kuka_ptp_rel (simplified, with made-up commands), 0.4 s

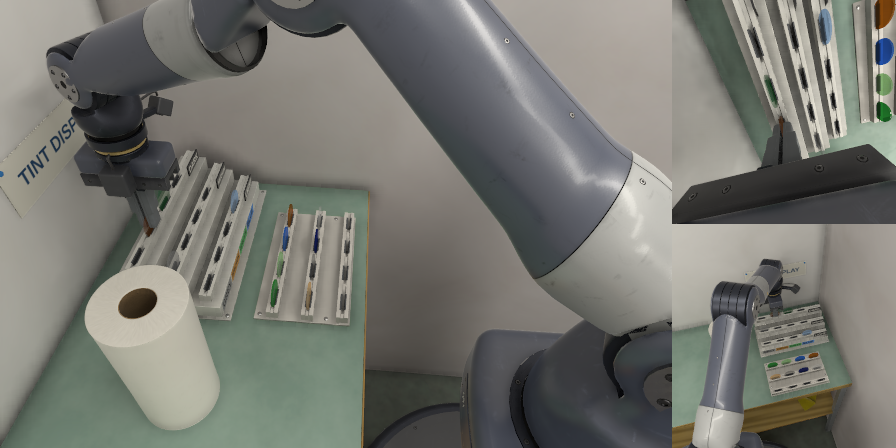R joints 26 62 52 0 66 -115, 601 -264 106, -1 1 -100, -100 1 1, 2. Torso joints 486. Base. Camera 317 182 563, 2 -71 -71, -100 -6 3

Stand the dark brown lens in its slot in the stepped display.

GRIP(13.9)
